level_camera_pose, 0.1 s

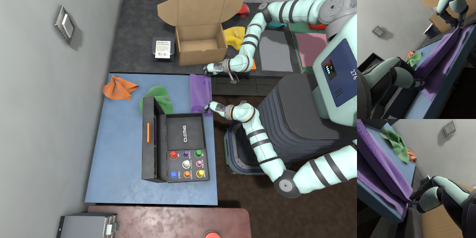R 156 836 604, -32 92 22, -94 -34 7, 0, tips 13 27 104, 18 37 104, 4 32 102. L 155 836 397, -35 92 16, 84 38 -38, 0, tips 15 -33 105, 18 -42 106, 2 -38 105. Base. Camera 870, 2 92 39, 100 -2 0
R539709401468592522406466507000t500500500i500500500m500500500 L539709349465592516584538462000t500500500i500500500m500500500 B500500500

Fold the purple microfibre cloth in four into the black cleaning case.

R540711401466591523407464507000t503522491i497486493m500498499 L540711349463591517583541462000t500477490i498515493m502506496
